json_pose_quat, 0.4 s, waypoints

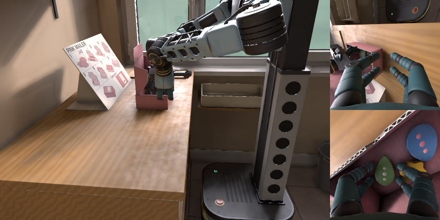R 443 -26 759, 0 -3 -100, 57 82 -3, 48, tips 19 -32 131, 19 33 131, -19 34 131, -19 -34 131. L 376 205 849, 0 -58 -82, 0 82 -58, 21, tips 19 19 131, 19 -19 131, -19 -19 131, -19 19 132. Base. Camera 284 1083 1181, 10 -90 -41, -99 -10 -3
{"right": {"position": [0.443, -0.026, 0.759], "rotation": [0.004, 0.300, 0.954, -0.016], "gripper": 0.048, "thumb": [0.019, -0.032, 0.131], "index": [0.019, 0.033, 0.131], "middle": [-0.019, 0.034, 0.131], "ring": [-0.019, -0.034, 0.131]}, "left": {"position": [0.376, 0.205, 0.849], "rotation": [0.001, 0.001, -0.953, 0.302], "gripper": 0.021, "thumb": [0.019, 0.019, 0.131], "index": [0.019, -0.019, 0.131], "middle": [-0.019, -0.019, 0.131], "ring": [-0.019, 0.019, 0.132]}, "base": [0.000, 0.000, 0.000]}

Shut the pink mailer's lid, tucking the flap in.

{"right": {"position": [0.431, 0.005, 0.841], "gripper": 0.049, "middle": [-0.019, 0.033, 0.131], "ring": [-0.019, -0.032, 0.131]}, "left": {"gripper": 0.020, "index": [0.019, -0.018, 0.131], "middle": [-0.019, -0.018, 0.131]}}
